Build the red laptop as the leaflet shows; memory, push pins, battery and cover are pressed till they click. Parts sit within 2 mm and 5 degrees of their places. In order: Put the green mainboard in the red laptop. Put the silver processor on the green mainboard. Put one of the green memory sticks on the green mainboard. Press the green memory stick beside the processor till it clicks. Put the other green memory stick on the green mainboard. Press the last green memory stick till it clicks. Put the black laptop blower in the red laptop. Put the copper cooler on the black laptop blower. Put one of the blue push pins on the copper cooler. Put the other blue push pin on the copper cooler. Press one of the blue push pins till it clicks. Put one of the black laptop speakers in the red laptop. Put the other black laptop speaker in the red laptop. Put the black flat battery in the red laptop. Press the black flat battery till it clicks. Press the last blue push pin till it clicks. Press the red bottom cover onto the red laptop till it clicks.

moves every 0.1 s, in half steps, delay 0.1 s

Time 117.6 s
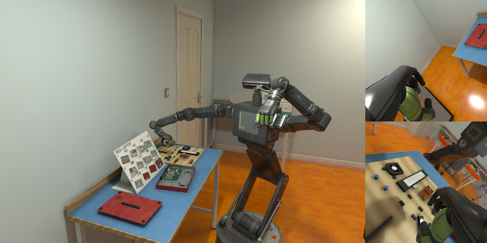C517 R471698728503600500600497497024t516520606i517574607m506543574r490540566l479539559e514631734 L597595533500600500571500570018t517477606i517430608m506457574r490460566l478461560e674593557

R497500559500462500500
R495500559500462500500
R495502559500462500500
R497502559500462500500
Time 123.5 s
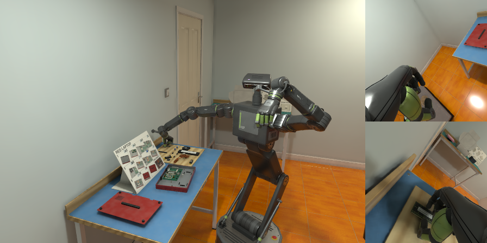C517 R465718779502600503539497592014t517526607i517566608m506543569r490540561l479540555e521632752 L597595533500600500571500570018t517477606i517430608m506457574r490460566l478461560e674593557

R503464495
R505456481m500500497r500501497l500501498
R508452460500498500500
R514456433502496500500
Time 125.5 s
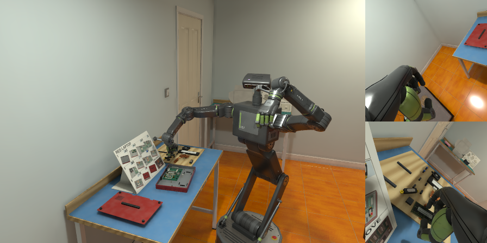C517 R480702688502600508526492596015t517526607i517566608m506545563r490543556l478542551e511626716 L598595533500600500571500570018t517477606i517430608m506457574r490460566l478461560e674593557

R517506398502496500500e509504396
R516508407502494500500e516514405
R516510417
R512514433500498500500
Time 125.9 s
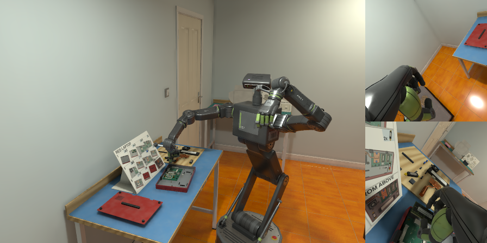C517 R483704667503600509523490597015t517526607i517566608m506545563r490543556l478542551e514629696 L598595533500600500571500570018t517477606i517430608m506457574r490460566l478461560e674592557

R509512454500498500500
R505506479
R501500496
hold
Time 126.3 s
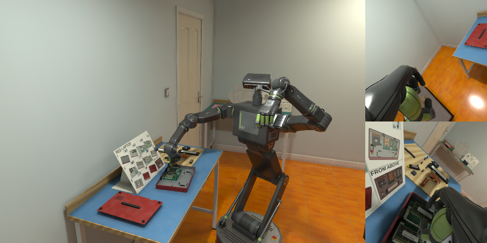C517 R484706661503599510522490597015t517526607i517566608m506545563r490543556l478542551e517631688 L598595533500600500571500570018t517477606i517430608m506457574r490460566l478461560e674593557

hold
hold
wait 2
R499498504
hold
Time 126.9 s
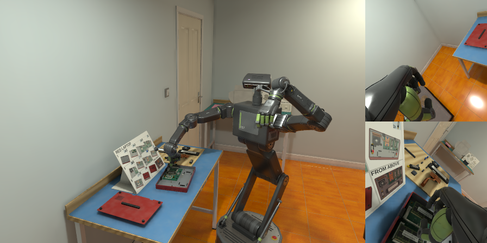C517 R484706661503600509522490597015t517526607i517566608m506545563r490543556l478542551e517631689 L598595533500600500571500570018t517477606i517430608m506457574r490460566l478461560e674593557

hold
hold
R503510504
R503522504498498500500
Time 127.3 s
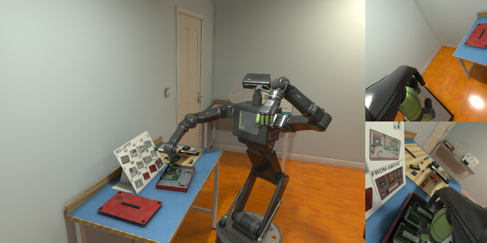C517 R484707661503600509522490597015t517526607i517566608m506545563r490543556l478542551e517632688 L598595533500600500571500570018t517477606i517430608m506457574r490460566l478461560e674593557

R505528503
R505530503496500503500
R505528503
R503522504
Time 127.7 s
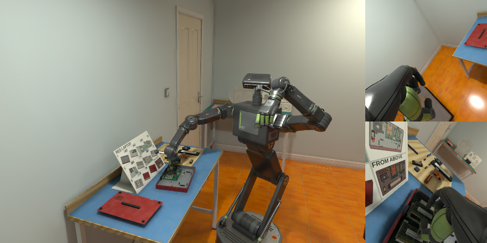C517 R485713661502600508522492597015t517526607i517566608m506545563r490543556l478542551e517634688 L598595533500600500571500570018t517477606i517430608m506457574r490460566l478461560e674593557

R502512502
hold
hold
hold
R500498502500498500500
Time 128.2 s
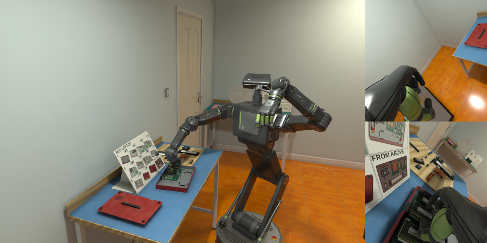C517 R485715661501600508522492597015t517526607i517566608m506545563r490543556l478542551e518636687 L598595533500600500571500570018t517477606i517430608m506457574r490460566l478461560e674593557

R502498502502498500500
R505500503
R505502505
R503502506
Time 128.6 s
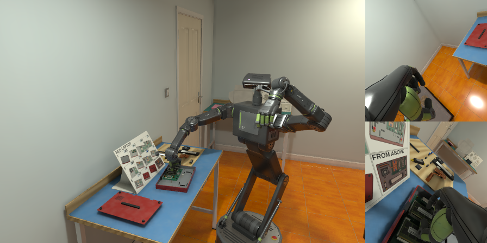C517 R485716661502600509521491597015t517526607i517566608m506545563r490543556l478542551e518637687 L598595533500600500571500570018t517477606i517430608m506457574r490460566l478461560e674593557

R503502504
hold
R500500502t499504497
R500500502
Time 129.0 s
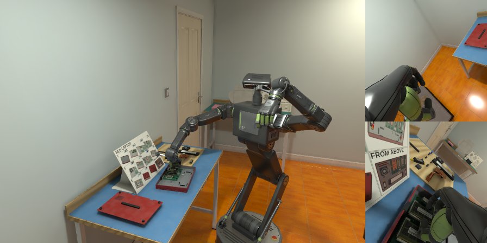C517 R485716661502600509521491597015t517526607i517566608m506545563r490543556l478542551e518637687 L598595533500600500571500570018t517477606i517430608m506457574r490460566l478461560e674593557

hold
hold
hold
hold
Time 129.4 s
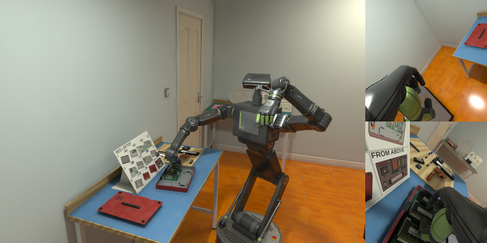C517 R485716661502600509521491597015t517526606i517567609m506545563r490543556l478542551e518637687 L598595533500600500571500570018t517477606i517430608m506457574r490460566l478461560e674593557

Rt500502499i501497499
Rt500500501i500499500
Rt500498500i500502500
Rt499496500i499503500
hold
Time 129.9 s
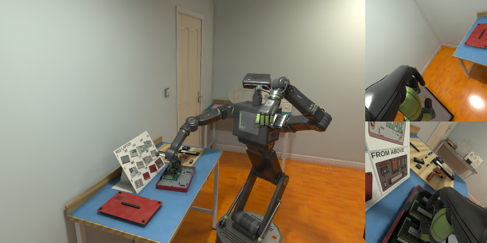C517 R485716661502600509521491597016t517525607i517567609m506545563r490543556l478542551e518637687 L598595533500600500571500570018t517477606i517430608m506457574r490460566l478461560e674593557

hold
R500496502
R500490502
R502484502i500501499m500500501r500499501l500500501
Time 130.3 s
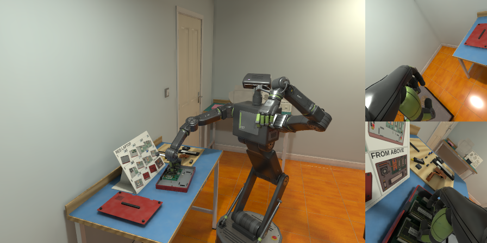C517 R485716661502600509521491597020t516523606i517570609m506545563r490543556l478542551e518637687 L598595533500600500571500570018t517477606i517430608m506457574r490460566l478461560e674593557

R503480504t501501500m500499505r500498504l501498503
R501484504m500498507l501497504
R501490504m500498508r500498506l500499504
Rm500500506r500500504l500499502
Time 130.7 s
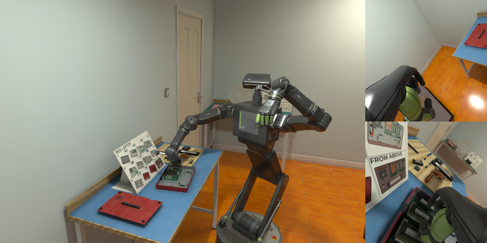C517 R485713661501600509521491597019t517523606i517571608m506543568r490541559l478540554e517635688 L598595533500600500571500570018t517477606i517430608m506457574r490460566l478461560e674593557

R500498502m500500504r500500503l500500502
Rm500501503r500500502
Rr500500502l501500502
R503500504t501505500i501495500r500499503l501499503
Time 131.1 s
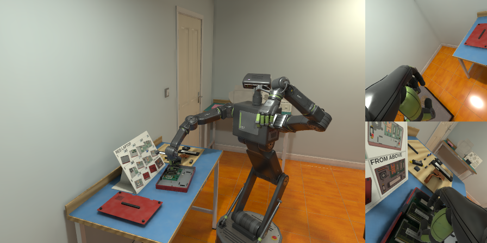C517 R485713661502600509521491597019t517523606i517571608m506543573r490541563l478540556e517635688 L598595533500600500571500570018t517477606i517430608m506457574r490460566l478461560e674593557

R501504504496502501500
R501508504492502499500t500504500i500495500
R500508502492502499500t500502500i500495500
R502506502494500501500i501495500
